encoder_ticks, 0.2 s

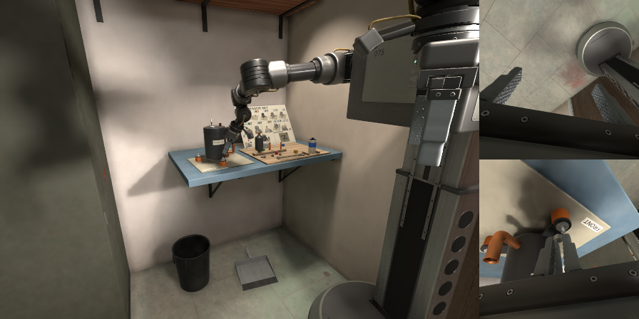R joints 87 -4 107 102 64 -32 -157, 516 -545 81, 40 -21 -89, 45 89 0, 13. L joints 136 44 -126 133 -67 22 -53, 401 300 283, 0 0 -100, -73 -69 0, 110. Torso joints 795. Base. Camera 716 525 356, -24 -93 -28, -97 25 -3
3034,2006,3260,3205,2775,1687,257,13,3594,2544,612,3563,1290,2295,1444,110,795,0,0,2048

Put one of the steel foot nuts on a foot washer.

3026,2011,3267,3174,2768,1681,259,8,3593,2544,612,3563,1290,2294,1445,110,796,0,0,2048
